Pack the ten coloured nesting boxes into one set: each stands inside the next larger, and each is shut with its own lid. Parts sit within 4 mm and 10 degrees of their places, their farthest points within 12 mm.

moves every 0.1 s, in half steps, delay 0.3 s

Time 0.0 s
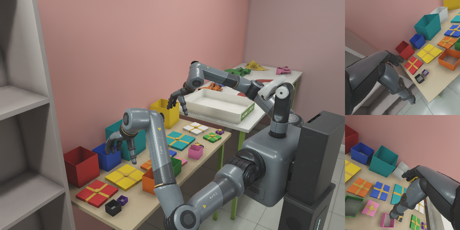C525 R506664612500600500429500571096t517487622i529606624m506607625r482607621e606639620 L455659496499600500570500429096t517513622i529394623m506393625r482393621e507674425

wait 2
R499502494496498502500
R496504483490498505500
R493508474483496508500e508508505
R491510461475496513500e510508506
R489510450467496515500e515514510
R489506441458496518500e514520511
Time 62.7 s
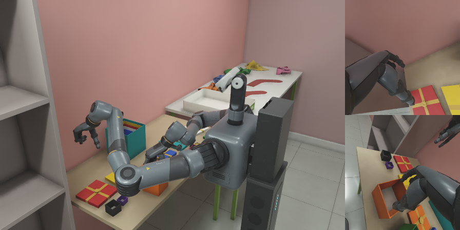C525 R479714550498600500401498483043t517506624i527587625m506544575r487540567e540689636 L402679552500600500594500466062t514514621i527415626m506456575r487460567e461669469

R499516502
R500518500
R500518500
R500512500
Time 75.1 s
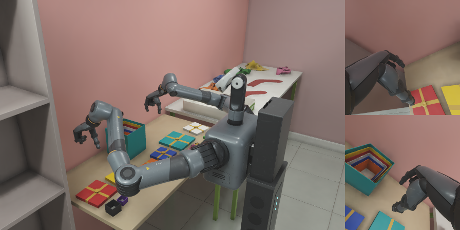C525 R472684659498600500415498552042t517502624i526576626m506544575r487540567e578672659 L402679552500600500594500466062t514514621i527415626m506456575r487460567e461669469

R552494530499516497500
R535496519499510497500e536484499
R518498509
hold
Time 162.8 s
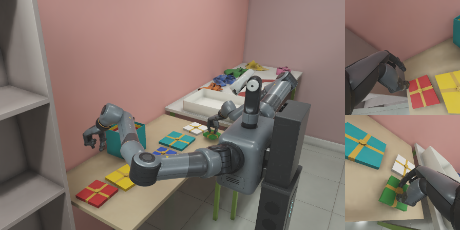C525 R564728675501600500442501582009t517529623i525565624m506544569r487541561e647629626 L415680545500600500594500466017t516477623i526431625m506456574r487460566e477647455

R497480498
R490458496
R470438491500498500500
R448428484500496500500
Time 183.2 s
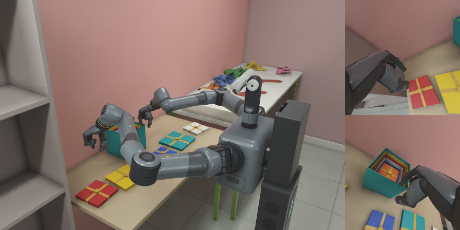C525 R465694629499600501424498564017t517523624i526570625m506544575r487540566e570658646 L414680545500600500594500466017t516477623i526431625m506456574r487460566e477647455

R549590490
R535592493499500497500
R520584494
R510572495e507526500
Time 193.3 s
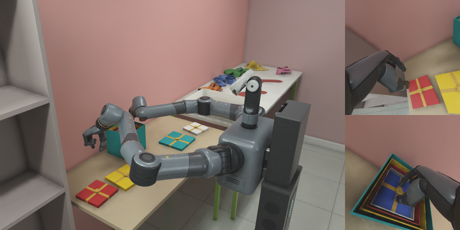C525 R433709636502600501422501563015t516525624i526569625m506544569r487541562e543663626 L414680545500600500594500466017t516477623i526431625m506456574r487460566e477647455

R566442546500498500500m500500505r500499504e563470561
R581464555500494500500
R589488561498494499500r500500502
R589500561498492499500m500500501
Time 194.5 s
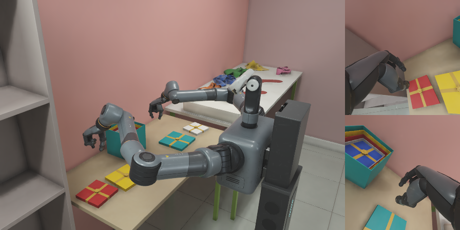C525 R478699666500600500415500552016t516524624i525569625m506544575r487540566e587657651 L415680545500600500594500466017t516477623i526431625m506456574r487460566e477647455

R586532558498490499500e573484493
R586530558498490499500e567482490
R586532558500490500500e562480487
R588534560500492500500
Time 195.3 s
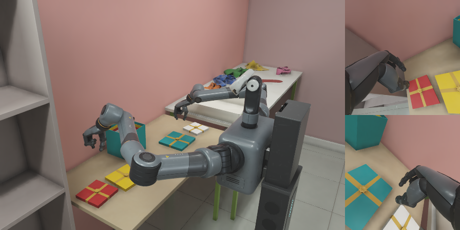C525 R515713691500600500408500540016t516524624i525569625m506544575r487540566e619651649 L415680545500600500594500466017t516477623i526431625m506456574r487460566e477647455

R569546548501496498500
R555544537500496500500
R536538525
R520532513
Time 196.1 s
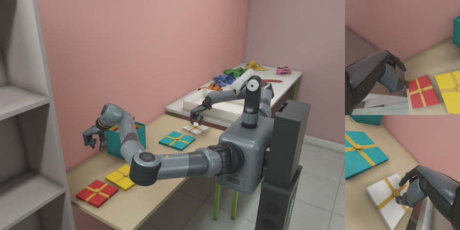C525 R540729707500600499406501534016t516524624i525569625m506544575r487540566e627650647 L415680545500600500594500466017t516477623i526431625m506456574r487460566e477647455

R501506498
R500512500501500498500
R498514499
R500512500
R500512500
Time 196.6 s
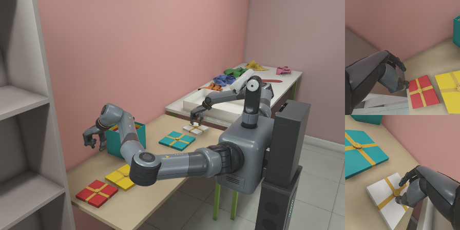C525 R540730707500600499406501534016t516524624i525569625m506544575r487540566e627651647 L415680545500600500594500466017t516477623i526431625m506456574r487460566e477647455

R500512500
R500508500
hold
hold
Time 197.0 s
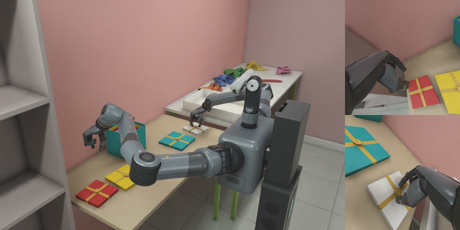C525 R540733706501600499406501533016t516524624i525569625m506544575r487540566e626652647 L414680545500600500594500466017t516477623i526431625m506456574r487460566e477647455

Rt501504500i500497500
Rt501506500i500495500
Ri499494500
Rt500500499i499494500
Rt500501499i500498499
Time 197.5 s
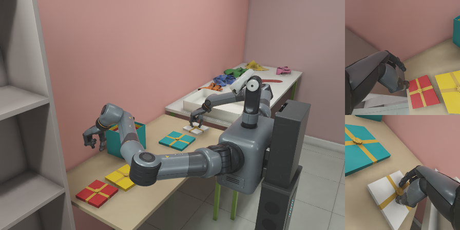C525 R540734707501600499406501533015t516524624i525568625m506544575r487540566e626653647 L415680545500600500594500466017t516477623i526431625m506456574r487460566e477647455

Rt500505499i499496499m500500499r500500499
Rt501507499m500500497r500500497
Rt501506499i500497499
Rt501504499m500500497r500500497
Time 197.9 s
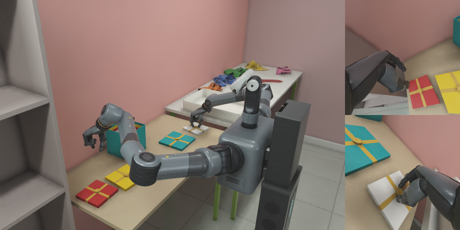C525 R540734706501600499406501533010t517526623i525563625m506544575r487540566e626653647 L415680545500600500594500466017t516477623i526431625m506456574r487460566e477647455

Rm500500497
Ri500496499r500501498
hold
hold
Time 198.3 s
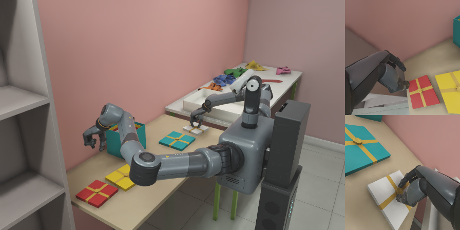C525 R540734707501600499406501533009t517528623i525564625m506544571r487540563e626653647 L414680545500600500594500466017t516477623i526431625m506456574r487460566e477647455

R500494500
R500486500
R500474500
R501468498
R501478498
R500492500
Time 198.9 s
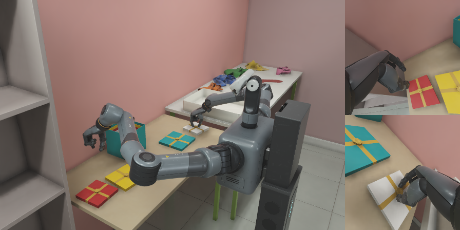C525 R540733707501600499406501533009t517528623i525564625m506544569r487541562e626652647 L414680545500600500594500466017t516477623i526431625m506456574r487460566e477647455

hold
hold
R497482498
R489460491
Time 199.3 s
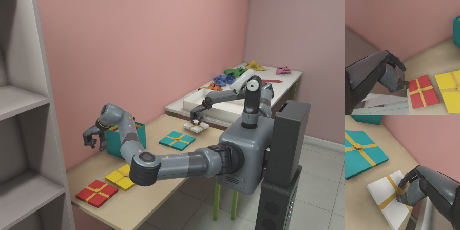C525 R540728706501600499406501534009t517528623i525564625m506544569r487541562e627650647 L415680545500600500594500466017t516477623i526431625m506456574r487460566e477647455

R471444479500498500500
R452438468
R437442458500498500500
R427448450500496500500
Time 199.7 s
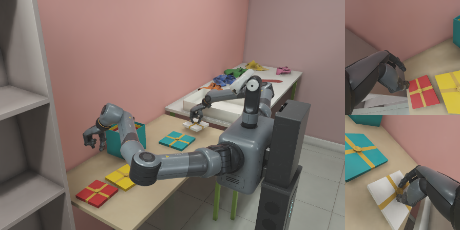C525 R539725706501600499406501533009t517528623i525564625m506544569r487541562e628649646 L415680545500600500594500466017t516477623i526431625m506456574r487460566e477647455

R421456446500494500500e467504512
R418462446
R416466445500496500500
R417468444499494502500
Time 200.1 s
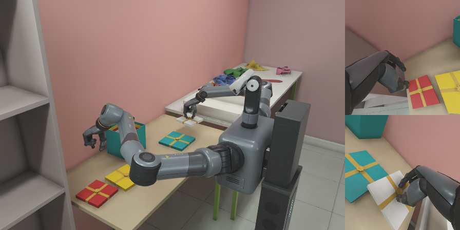C525 R526712698501600500405501531009t517528623i525564625m506544569r487541561e625649647 L415680545500600500594500466017t516477623i526431625m506456574r487460566e477647455

R417468444501494503500
R417468444502494501500
R417468444500494500500
R417468444500494500500
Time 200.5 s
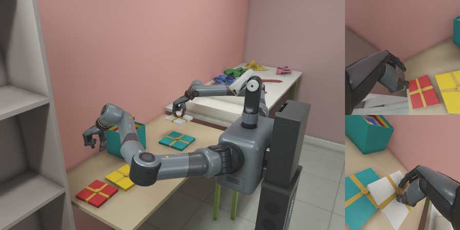C525 R508705686501600499404501528009t517528623i525564625m506544569r487541561e615651650 L414680545500600500594500466017t516477623i526431625m506456574r487460566e477647455

R416468445500494500500e425502500
R417468444500494500500
R417468444499494502500
R417468444501494503500
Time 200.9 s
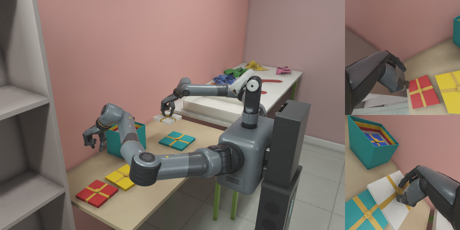C525 R490698674501600500403501524009t517528623i525564625m506544569r487541561e602655652 L414680545500600500594500466017t516477623i526431625m506456574r487460566e477647455

R417468444502494501500
R419468445500494500500
R417470444500494500500
R417472444
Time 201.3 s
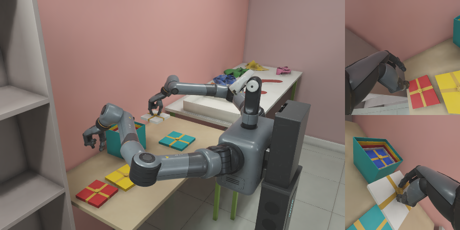C525 R472691663501600500402501519009t517528623i525564625m506544569r487541561e585655651 L414680545500600500594500466017t516477623i526431625m506456574r487460566e477648455

R416478443502496501500e416484453
R416486443501496503500
R419506445499496502500
R426530452
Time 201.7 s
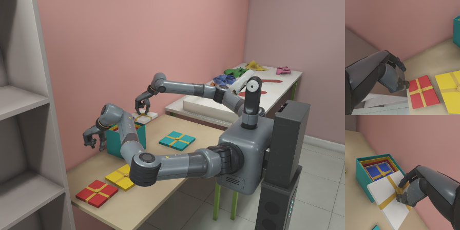C525 R454685651502600500401502515009t517528623i525564625m506544569r487541561e566654644 L414680545500600500594500466017t516477623i526431625m506456574r487460566e477648455

R446548466502498501500
R469558481
R488552493
R497538498
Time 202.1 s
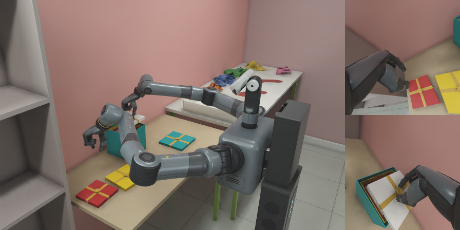C525 R436686639502600499401502513009t517528623i525564625m506544569r487541561e549653631 L414680545500600500594500466017t516477623i526431625m506456574r487460566e477647455

R500520500
hold
hold
hold
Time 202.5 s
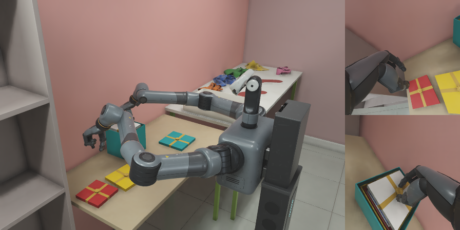C525 R432696637501600500401501512009t517528623i525564625m506544569r487541561e545658628 L415680545500600500594500466017t516477623i526431625m506456574r487460566e477647455

R502500501
hold
R502502501
R502506501498500499500
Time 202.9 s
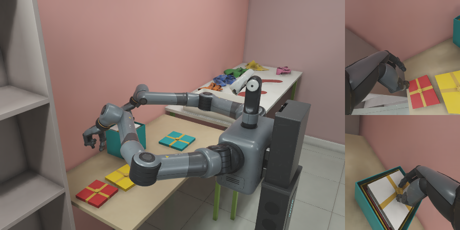C525 R432697637501600500401501512009t517528623i525564625m506544569r487541561e545658628 L414680545500600500594500466017t516477623i526431625m506456574r487460566e477647455

R502510501
R502512501
R500512500
R500512500
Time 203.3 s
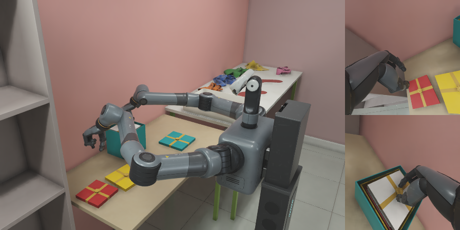C525 R432698637501600500401501512009t517528623i525564625m506544569r487541561e545658628 L414680545500600500594500466017t516477623i526431625m506456574r487460566e477647455

R500510500
hold
hold
hold
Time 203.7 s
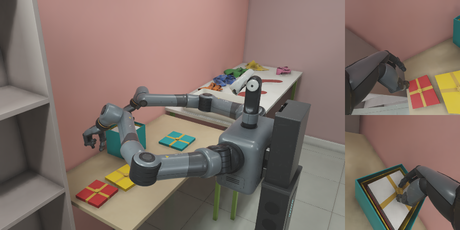C525 R432701637501600500401501512009t517528623i525564625m506544569r487541561e545660628 L414680545500600500594500466017t516477623i526431625m506456574r487460566e477647455

hold
R501500498
R501504498
R502510501
R502516501
R500520500e502504501
R500518500e502500501
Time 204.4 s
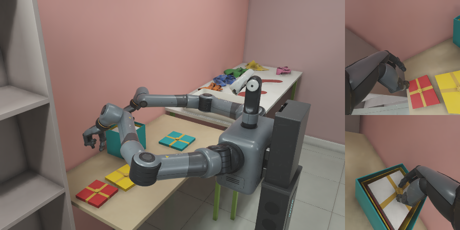C525 R432702637501600500401501512009t517528623i525564625m506544569r487541561e546660628 L414680545500600500594500466017t516477623i526431625m506456574r487460566e477647455

R500512500
R500506500
hold
hold
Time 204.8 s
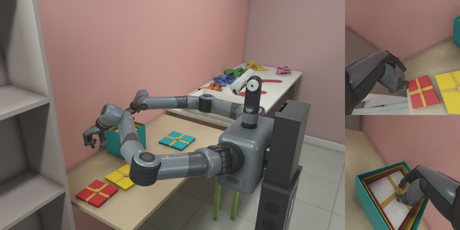C525 R432706637501600500401501512009t517528623i525564625m506544569r487541561e546661629 L414680545500600500594500466017t516477623i526431625m506456574r487460566e477647455

R500500500t501503500i500497499
R500498500t500501500i500499500
Rt500499500i500501500
Rt500499500i500501500
Rt500498500i500502500
Rt500497500i500503500
hold
Ri500503500m500500502r500499502
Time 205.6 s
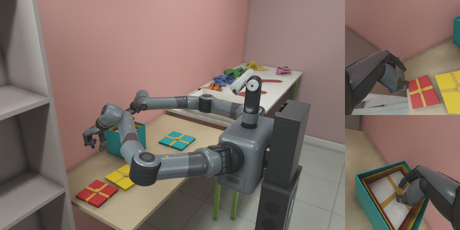C525 R432706637501600500401501512011t517527623i525565625m506544569r487541561e546661629 L414680545500600500594500466017t516477623i526431625m506456574r487460566e477647455

Rm500500504r500499504
Rm500500504
Rm500500503r500500503
hold
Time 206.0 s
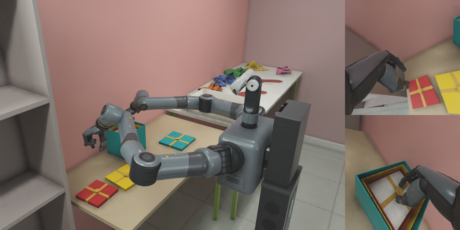C525 R432706637501600500401501512015t517524623i525568625m506543570r487541563e546661629 L414680545500600500594500466017t516477623i526431625m506456574r487460566e477647455

R502496501 L500502500
R507482504m500500501 L498518496500504500500
R516466508 L496538491500510500500
R536454518500502500500 L495558485500520500500
R556450531500504500500 L494572482500528500500
